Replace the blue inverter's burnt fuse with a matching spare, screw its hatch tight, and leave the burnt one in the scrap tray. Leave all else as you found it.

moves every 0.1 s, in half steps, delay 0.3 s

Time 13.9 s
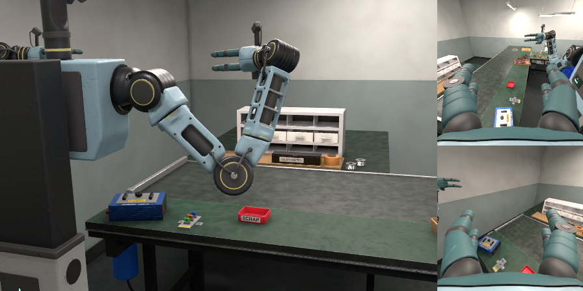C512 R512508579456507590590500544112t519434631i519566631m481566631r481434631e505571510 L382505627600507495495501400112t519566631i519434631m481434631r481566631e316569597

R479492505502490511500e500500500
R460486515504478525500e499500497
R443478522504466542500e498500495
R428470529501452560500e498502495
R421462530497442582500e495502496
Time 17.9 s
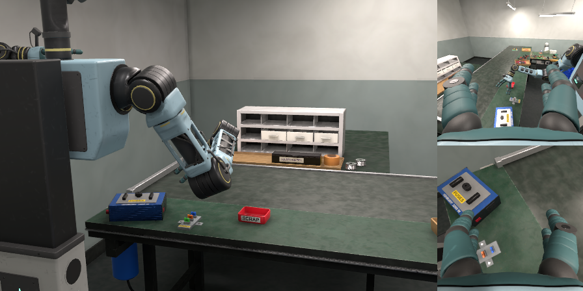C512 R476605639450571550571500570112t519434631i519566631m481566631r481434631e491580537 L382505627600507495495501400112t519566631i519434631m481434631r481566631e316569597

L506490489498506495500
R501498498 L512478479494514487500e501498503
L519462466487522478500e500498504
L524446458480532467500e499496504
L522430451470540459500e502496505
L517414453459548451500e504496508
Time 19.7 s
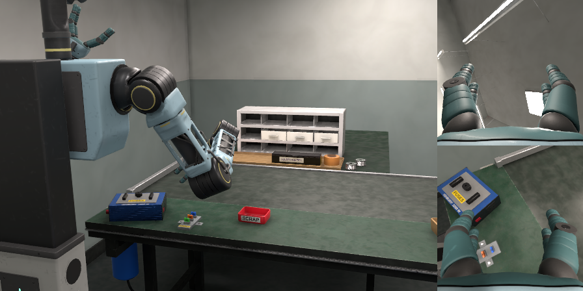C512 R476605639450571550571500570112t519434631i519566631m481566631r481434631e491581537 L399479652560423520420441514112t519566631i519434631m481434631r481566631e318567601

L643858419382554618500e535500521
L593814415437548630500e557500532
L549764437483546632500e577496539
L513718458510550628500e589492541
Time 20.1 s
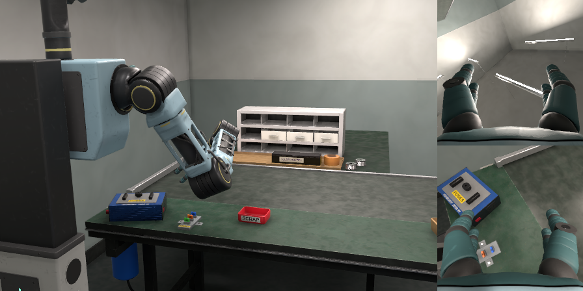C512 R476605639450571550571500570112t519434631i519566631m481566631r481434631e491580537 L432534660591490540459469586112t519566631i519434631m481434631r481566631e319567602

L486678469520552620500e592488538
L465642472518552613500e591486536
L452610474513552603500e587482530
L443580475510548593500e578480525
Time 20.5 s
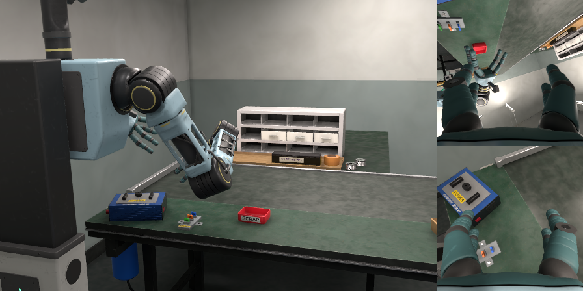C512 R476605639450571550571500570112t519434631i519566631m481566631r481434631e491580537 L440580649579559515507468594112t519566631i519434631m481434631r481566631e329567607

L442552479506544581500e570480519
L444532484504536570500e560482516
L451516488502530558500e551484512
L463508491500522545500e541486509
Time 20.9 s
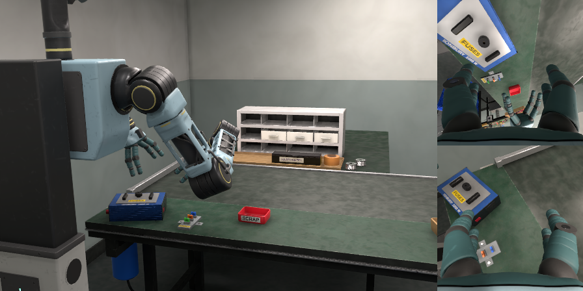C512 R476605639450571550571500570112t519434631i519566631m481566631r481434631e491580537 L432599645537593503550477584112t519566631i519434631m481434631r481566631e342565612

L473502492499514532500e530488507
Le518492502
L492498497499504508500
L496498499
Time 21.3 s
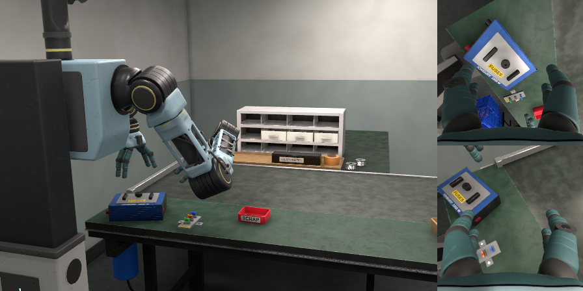C512 R476605639450571550571500570112t519434631i519566631m481566631r481434631e491581537 L424602643508600500567494574112t519566631i519434631m481434631r481566631e351562614

hold
hold
hold
hold
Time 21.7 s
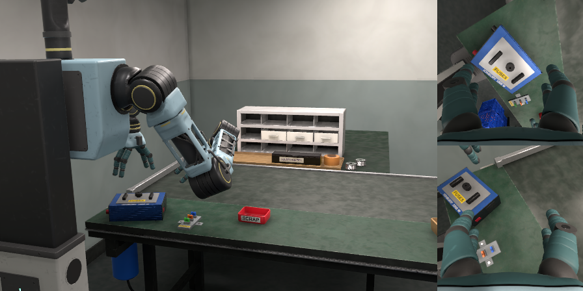C512 R476605639450571550571500570112t519434631i519566631m481566631r481434631e491580536 L422602643500600499570501571112t519566631i519434631m481434631r481566631e353561614

hold
L497498497
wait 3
Lt500507497i500493497m500502499r500498499
Lt500509496i500491496m500506502r500493502
Lm500516504r500484504
Lm500518504r500482504
hold
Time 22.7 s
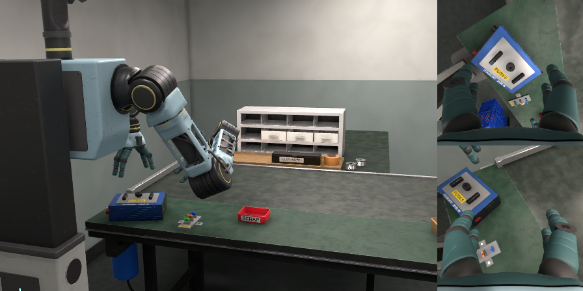C512 R476605639450571550571500570112t519434631i519566631m481566631r481434631e491580536 L422602643500600499570501572112t519567631i519433631m481434631r481566631e353561614

Lm500510501r500490501
Lm500508500r500492500
Lm500507499r500493499
Lm500506499r500494499
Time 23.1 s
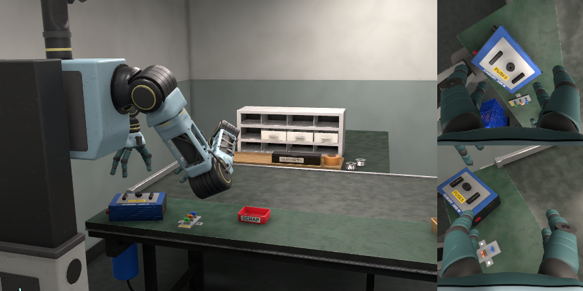C512 R476605639450571550571500570112t519434631i519566631m481566631r481434631e491580536 L422602643500600499570500572112t519575627i519425627m481451635r481549635e353561614

Lm500506499r500494499
Lm500506499r500494499
Lm500506498r500494498
Lm500506498r500494498
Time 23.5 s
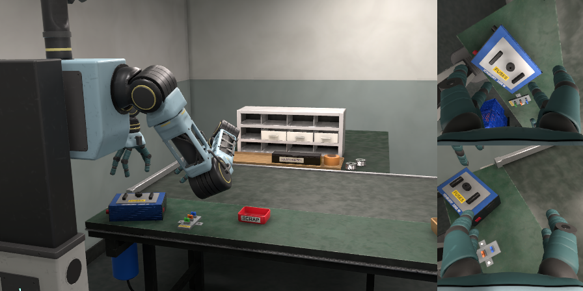C512 R476605639450571550571500570112t519434631i519566631m481566631r481434631e491580536 L422602643500600499570500572112t519575627i519425627m481459634r481540634e353561614

Lm500506498r500495498
L498506499
L498520499r500498499e494496504
L498544499e492498504
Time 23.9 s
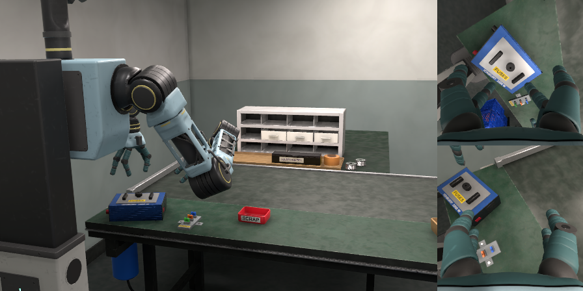C512 R476605639450571550571500570112t519434631i519566631m481566631r481434631e491580536 L422602643500600499570500572112t519575627i519425627m481466633r481533633e353561614

L496568500
L496580500
L496582499
L498568499503500499500
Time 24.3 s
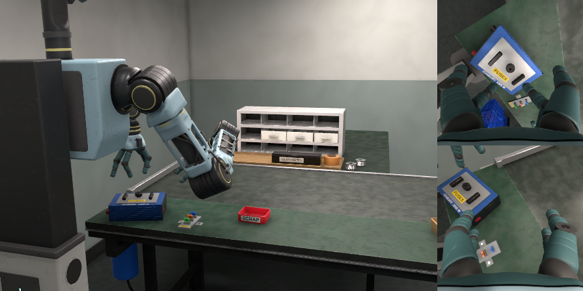C512 R476605639450571550571500570112t519434631i519566631m481566631r481434631e491580537 L422605643500600500570500571112t519575627i519425627m481470631r481530631e352561615

L499552497
L499534497
hold
hold
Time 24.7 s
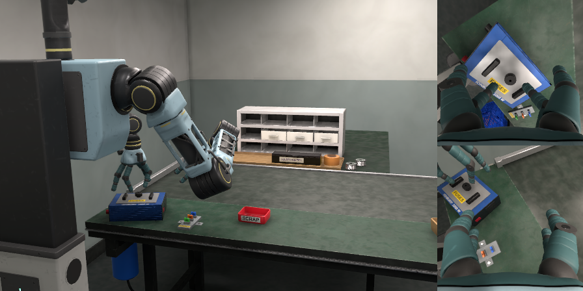C512 R476605639450571550571500570112t519434631i519566631m481566631r481434631e491581537 L422618643500600499570501571112t519575627i519425627m481470631r481530631e352564613

hold
hold
hold
hold
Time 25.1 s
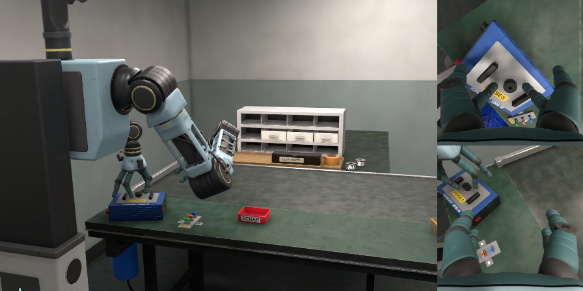C512 R476605639450571550571500570112t519434631i519566631m481566631r481434631e491581537 L422623643500600500570500572112t519575627i519425627m481470631r481530631e352565612

hold
L498498499
L497498501
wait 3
Lm500507500r500493500
Lm500512500r500488500
Lm500518496r500482496
Lm500518495r500482495
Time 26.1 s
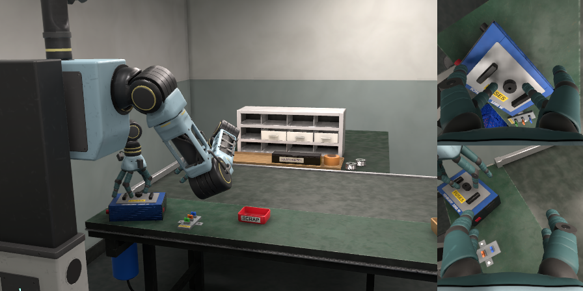C512 R476605639450571550571500570112t519434631i519566631m481566631r481434631e491581537 L422623643500600500570500572112t519575627i519425627m481470631r481530631e352565612

Lm500518494r500482494
Lm500518493r500483493
Lr500483493
hold
hold
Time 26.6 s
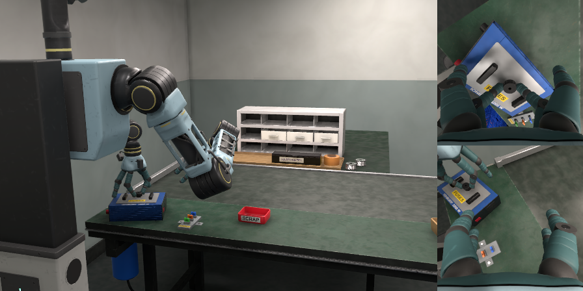C512 R476605639450571550571500570112t519434631i519566631m481566631r481434631e491581537 L422623643500600500570500572112t519575627i519425627m481482630r481518630e352565612

L494500493500460500500
L492500488500422500500
L490500481500390500500
L492500480500382500500
L495500479500378500500
L497500480500384500500
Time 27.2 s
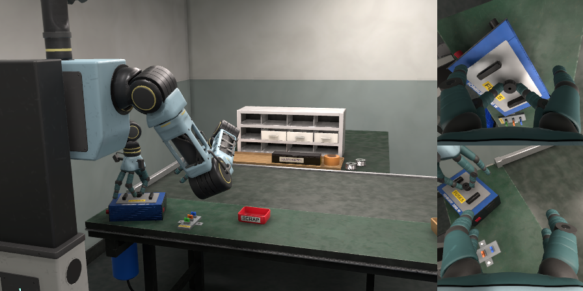C512 R476605639450571550571500570112t519434631i519566631m481566631r481434631e491581537 L421623642500600500550500587112t519575627i519425627m481482631r481517630e352566611

L499500485500416500500
hold
hold
hold
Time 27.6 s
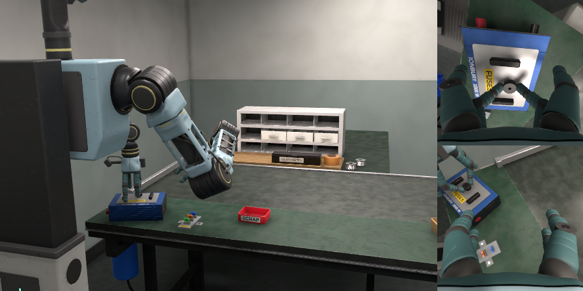C512 R476605639450571550571500570112t519434631i519566631m481566631r481434631e491581537 L421623639500600500484500599112t519575627i519425627m481482630r481518630e351571607

hold
L503500492500454500500
L506500485500408500500
L511500481500370500500
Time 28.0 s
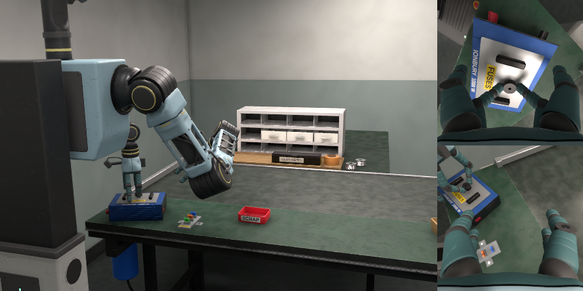C512 R476605639450571550571500570112t519434631i519566631m481566631r481434631e491581537 L421623639500600500472500596112t519575627i519425627m481482630r481517630e352572605

L515498482500358500500
L518498485500354500500
L521500491500354500500e547522453
L521500495500354500500
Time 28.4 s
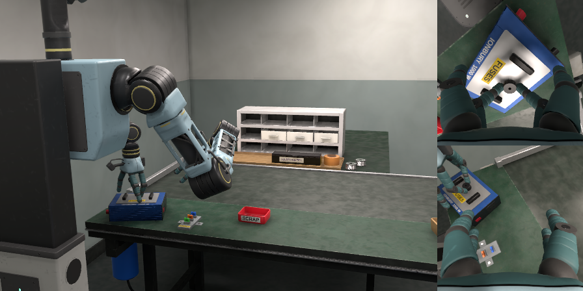C512 R476605639450571550571500570112t519434631i519566631m481566631r481434631e491581537 L422623637500600500430500571112t519575627i519425627m481482630r481518630e354574602

L522500499500354500500
L521500506500354500500
L520500509502356501500
L516498514502356501500
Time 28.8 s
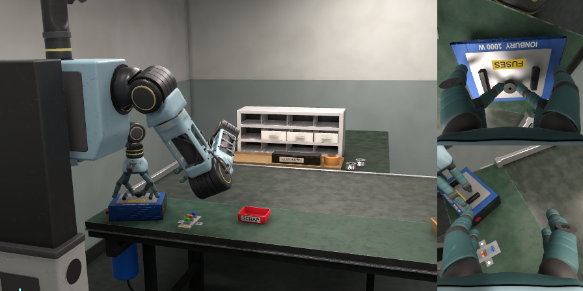C512 R476605639450571550571500570112t519434631i519566631m481566631r481434631e491580537 L426623635500600500400500495112t519575627i519425627m481482630r481518630e361578595

L513500517502356501500e541494481
L508500520503354499500e531492492
L503500520503354499500e518490504
L499498521501354498500e509490510
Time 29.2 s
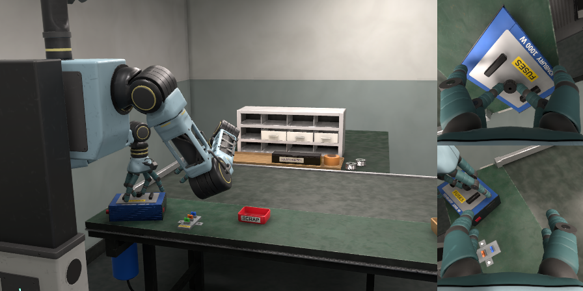C512 R476605639450571550571500570112t519434631i519566631m481566631r481434631e491580537 L429623637500600499436499423112t519575627i519425627m481482630r481518630e370579589

L494498521500356500500e509490510
L491498520500356500500e506494507
L485498518502356501500e502496505
L482500515502354501500e497500501
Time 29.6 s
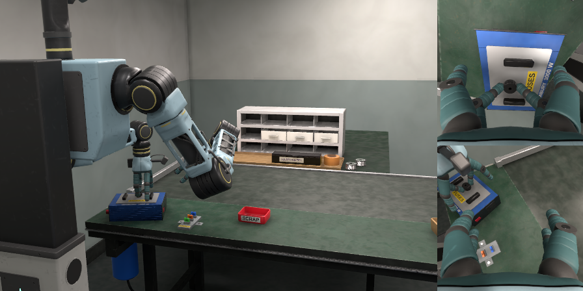C512 R476605639450571550571500570112t519434631i519566631m481566631r481434631e491580537 L430623641500600500515500401112t519575627i519425627m481482630r481518630e374577589

L479500511502354501500e496502500
L476500506500354500500e493504495
L475498504500354500500e492506493
L475498497500356500500e491510490
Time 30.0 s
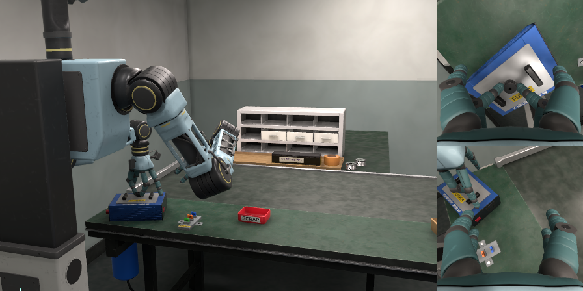C512 R476605639450571550571500570112t519434631i519566631m481566631r481434631e491580537 L428623644500600500583500444112t519575627i519425627m481482630r481518630e374577590

L477500494500362500500e492510486
L483500494500402500500e495508490
L489500494500446500500
hold
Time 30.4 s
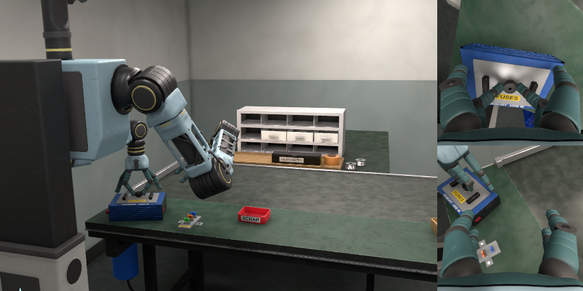C512 R476605639450571550571500570112t519434631i519566631m481566631r481434631e491580537 L424623644500600500597500524112t519575627i519425627m481482630r481518630e373578589

hold
L498500499
hold
Lm500488500r500512500
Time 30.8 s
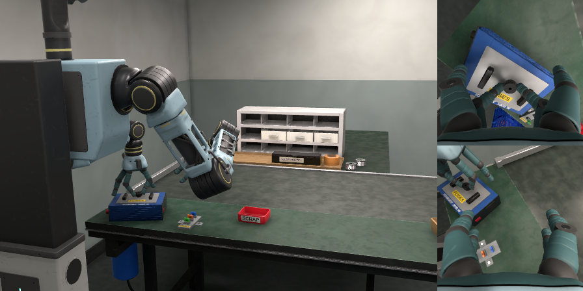C512 R476605639450571550571500570112t519434631i519566631m481566631r481434631e491581537 L423623644500600500584500555112t519575627i519425627m481482630r481518630e372579587

Lm500489500r500511500
Lm500490499r500510499
Lm500491500r500509500
Lm500497501r500503501
Lm500500501r500500501
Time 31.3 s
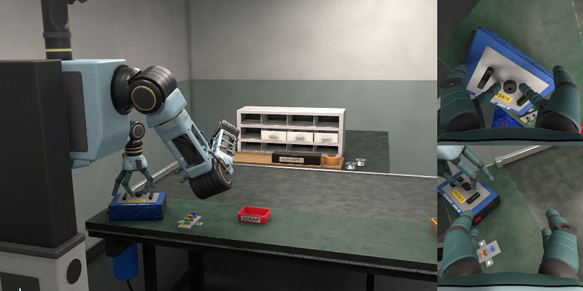C512 R476605639450571550571500570112t519434631i519566631m481566631r481434631e491581537 L423623644500600500584500555112t519575627i519425627m481475630r481526630e372579587

Lr500498501
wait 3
L506498500500548500500
L514496503500598500500
L520496503502640501500
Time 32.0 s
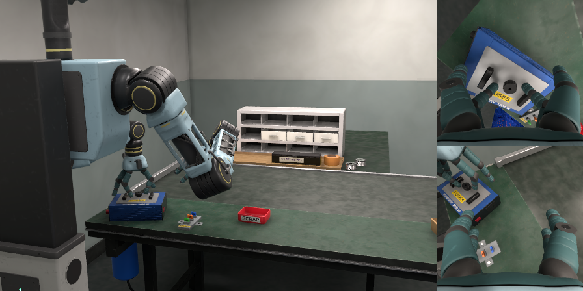C512 R476605639450571550571500570112t519434631i519566631m481566631r481434631e491581537 L423623644500600500584500555112t519575627i519425627m481471631r481529631e372579587

L521498501500652500500
L521498495501656498500e480480544
L519500488499656497500e478482541
L516498485501656498500
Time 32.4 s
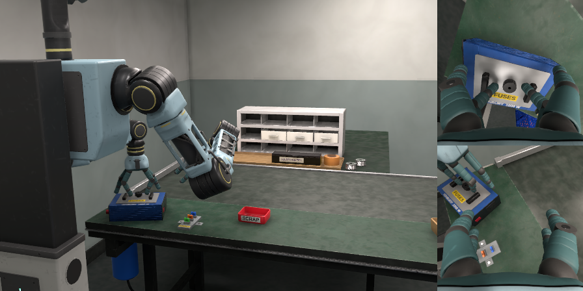C512 R476605639450571550571500570112t519434631i519566631m481566631r481434631e491581537 L425623644500600500599500515112t519575627i519425627m481471631r481528631e371578590

L514500480500654500500
L508498477500654500500
L505498474498656499500
L498498476498656499500
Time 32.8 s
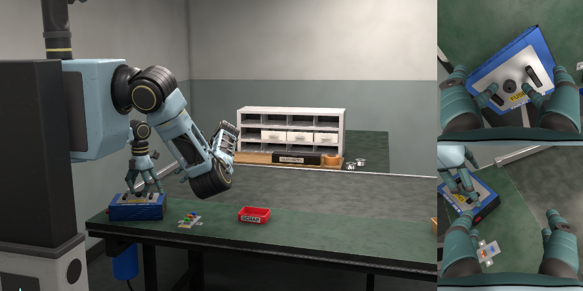C512 R476605639450571550571500570112t519434631i519566631m481566631r481434631e491581537 L429623643500600500574500432112t519575627i519425627m481471631r481528631e368575597

L493500474498656499500
L487498476498656499500
L482500479500656500500e462480533
L478498483500656500500
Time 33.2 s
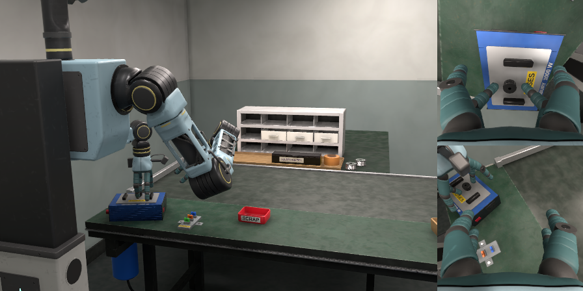C512 R476605639450571550571500570112t519434631i519566631m481566631r481434631e491581537 L430623639500600501493501400112t519575627i519425627m481471631r481528631e364573601

L476498489500654500500
L475498493497654501500
L474500497497654501500
L473500503499656502500
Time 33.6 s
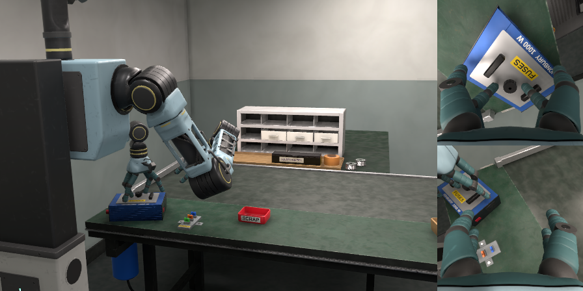C512 R476605639450571550571500570112t519434631i519566631m481566631r481434631e491580537 L428623636500600501418501443112t519575627i519425627m481471631r481528631e357571606

L476500508500656500500
L478498513500656500500
L483498517500656500500
L486498520500656500500
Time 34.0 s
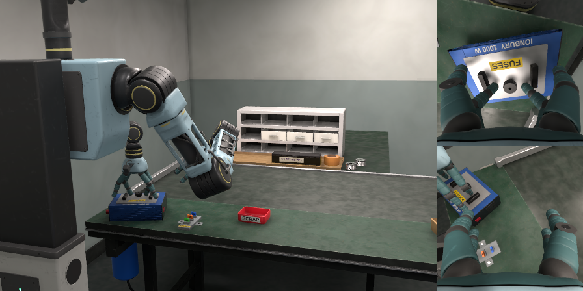C512 R476605639450571550571500570112t519434631i519566631m481566631r481434631e491580537 L424623635500600500404500528112t519575627i519425627m481471631r481528631e352566610

L492500523499656502500
L498498523500656500500
L502498522500656500500
L507498522500656500500
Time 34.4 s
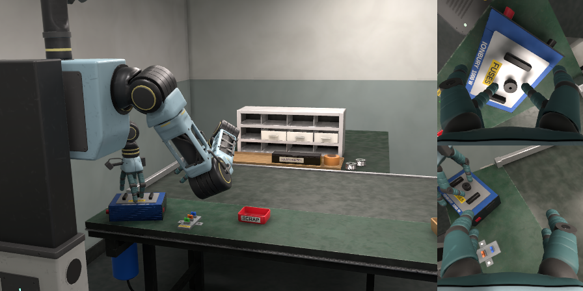C512 R476605639450571550571500570112t519434631i519566631m481566631r481434631e491580537 L421623638500600500462500593112t519575627i519425627m481472631r481528631e348561615

L510498519500648500500
L510498512500606500500
L504498506501558498500
hold
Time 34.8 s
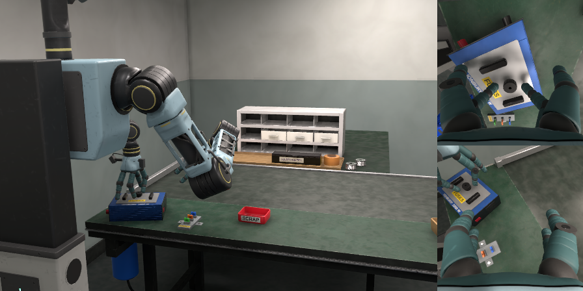C512 R476605639450571550571500570112t519434631i519566631m481566631r481434631e491580536 L421623642500600500549500587112t519575627i519425627m481471631r481528631e350556618

hold
hold
L499500497
Lm500510501r500491501
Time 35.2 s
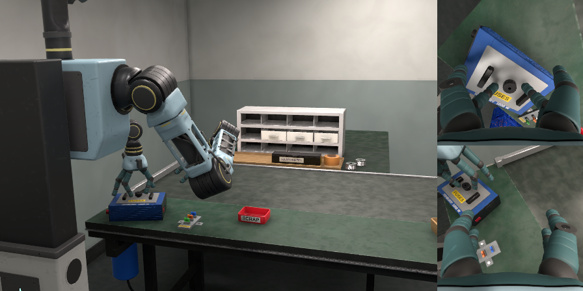C512 R476605639450571550571500570112t519434631i519566631m481566631r481434631e491580536 L423623644500600500583500556112t519575627i519425627m481472631r481528631e351554619

Lm500518495r500482495
Lm500518495r500482495
Lm500518494r500482494
Lm500517493r500483493
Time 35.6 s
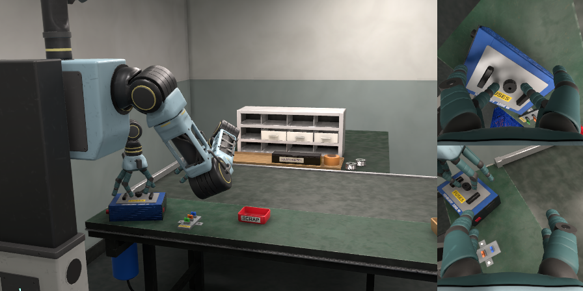C512 R476605639450571550571500570112t519434631i519566631m481566631r481434631e491580536 L423623644500600500583500556112t519575627i519425627m481476631r481525631e351554619

hold
Lm500517493
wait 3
L492498493500450500500
L488498487500400500500
L486498480500360500500
L487498476500348500500e487522489
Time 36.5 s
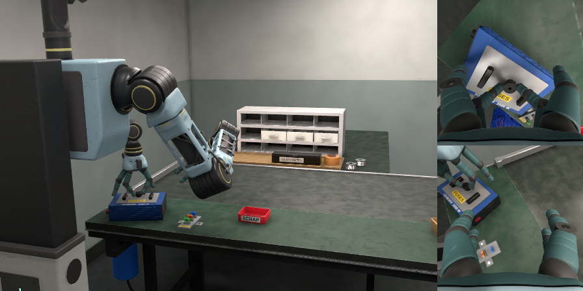C512 R476605639450571550571500570112t519434631i519566631m481566631r481434631e491580536 L423623644500600500583500556112t519575627i519425627m481482630r481518629e351554619

L493498474500346500500
L499498474500344500500
L505498474500344500500
L509498476498344499500
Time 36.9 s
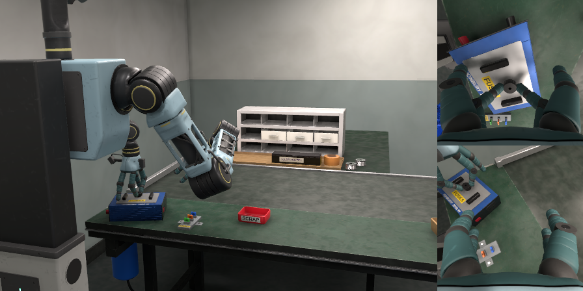C512 R476605639450571550571500570112t519434631i519566631m481566631r481434631e491580536 L421623641500600500522500598112t519575627i519425627m481482630r481518629e349557617

L515498478498344499500
L517498483498344499500
L522498487500344500500
L522498491500344500500
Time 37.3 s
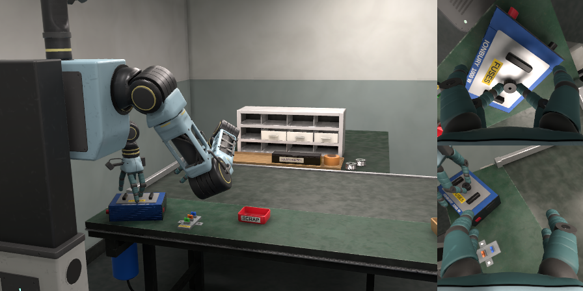C512 R476605639450571550571500570112t519434631i519566631m481566631r481434631e491581537 L422623637500600500437500578112t519575627i519425627m481482630r481518629e349562614

L524498498500344500500
L522498504500344500500
L520498509500344500500
L519498513502344501500
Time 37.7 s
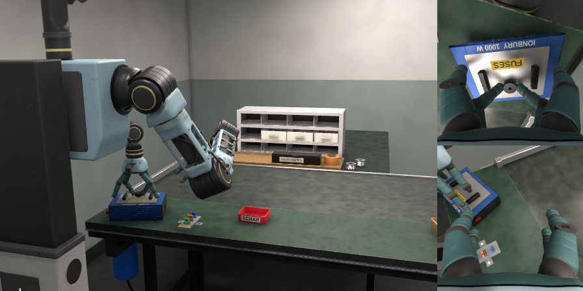C512 R476605639450571550571500570112t519434631i519566631m481566631r481434631e491581537 L425623635500600500400500500112t519575627i519425627m481482630r481518629e353567610

L515498518502344501500
L509498521503344499500e534510478
L504498523503344499500
L498498523503344499500
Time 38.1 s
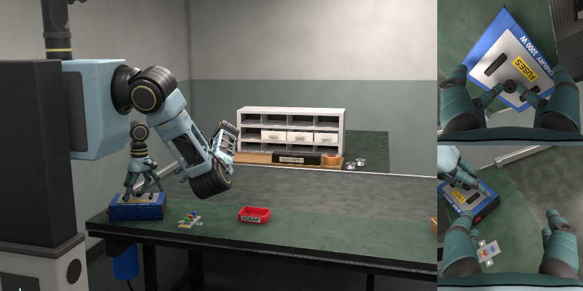C512 R476605639450571550571500570112t519434631i519566631m481566631r481434631e491581537 L429623637500600499438499422112t519575627i519425627m481482630r481518629e359571605

L492498521500344500500
L489498519500344500500
L483498517500346500500
L480498514502346501500
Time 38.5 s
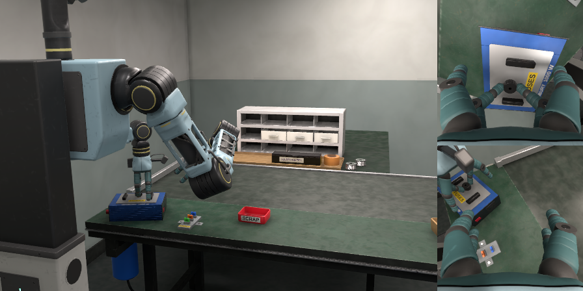C512 R476605639450571550571500570112t519434631i519566631m481566631r481434631e491580537 L430623641500600500523500403112t519575627i519425627m481482630r481518629e365573601

L476498508502344501500e515514471
L475498504501344503500
L475498499499344502500
L474498495500352500500
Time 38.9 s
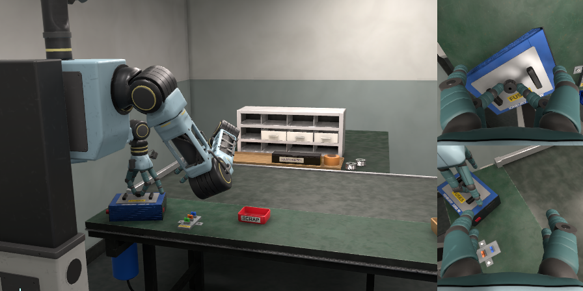C512 R476605639450571550571500570112t519434631i519566631m481566631r481434631e491581537 L427623644501600500590499456112t519575627i519425627m481482630r481518629e368575596

L481498493500394500500
L489498494502442501500
hold
hold
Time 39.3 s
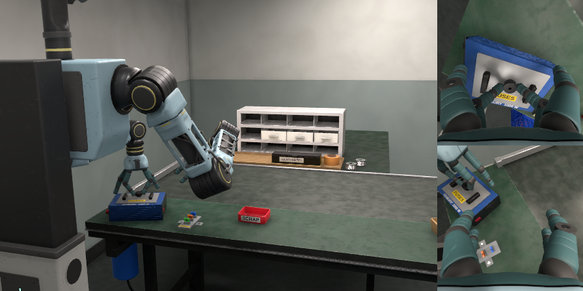C512 R476605639450571550571500570112t519434631i519566631m481566631r481434631e491580537 L423623644501600500591499541112t519575627i519425627m481482630r481518629e371578589

hold
hold
Lm500488500r500512500
Lm500489500r500511500
Lm500490499r500510499
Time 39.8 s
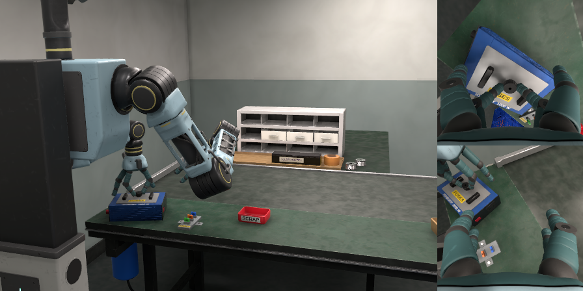C512 R476605639450571550571500570112t519434631i519566631m481566631r481434631e491580537 L423623644500600500584500555112t519575627i519425627m481482630r481518629e372579587

Lm500491500r500509500
Lm500497501r500503501
Lm500500502r500500502
hold
